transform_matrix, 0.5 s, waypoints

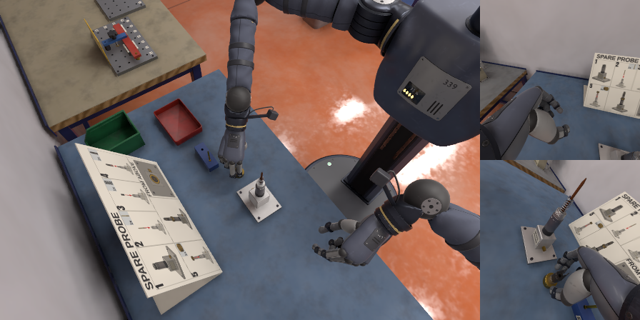R 494 -262 867, 2 5 -100, 78 63 5, 33, tips 15 23 124, 24 71 125, 7 71 125, -10 41 63, -22 40 56. L 534 66 1054, 25 -56 -79, -92 -40 0, 15, tips 15 -26 125, 15 -67 125, 6 -44 75, -10 -40 66, -21 -39 60. Base. Camera 768 80 1723, -30 -37 -88, -76 65 -1
right matrix: -0.627 0.779 0.021 0.494 0.778 0.626 0.047 -0.262 0.024 0.046 -0.999 0.867; gripper: 0.033; thumb: 0.015 0.023 0.124; index: 0.024 0.071 0.125; middle: 0.007 0.071 0.125; ring: -0.010 0.041 0.063; little: -0.022 0.040 0.056
left matrix: 0.316 -0.915 0.250 0.534 -0.722 -0.403 -0.563 0.066 0.616 -0.003 -0.788 1.054; gripper: 0.015; thumb: 0.015 -0.026 0.125; index: 0.015 -0.067 0.125; middle: 0.006 -0.044 0.075; ring: -0.010 -0.040 0.066; little: -0.021 -0.039 0.060
base: 0.000 0.000 0.000

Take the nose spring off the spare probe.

right matrix: -0.462 0.887 0.006 0.493 0.872 0.453 0.185 -0.274 0.161 0.091 -0.983 0.961; gripper: 0.034; thumb: 0.015 0.022 0.125; index: 0.023 0.072 0.125; middle: 0.006 0.071 0.125; ring: -0.010 0.041 0.065; little: -0.021 0.039 0.060
left matrix: 0.316 -0.915 0.250 0.533 -0.722 -0.403 -0.563 0.064 0.616 -0.003 -0.788 1.054; gripper: 0.014; thumb: 0.015 -0.027 0.124; middle: 0.007 -0.044 0.075
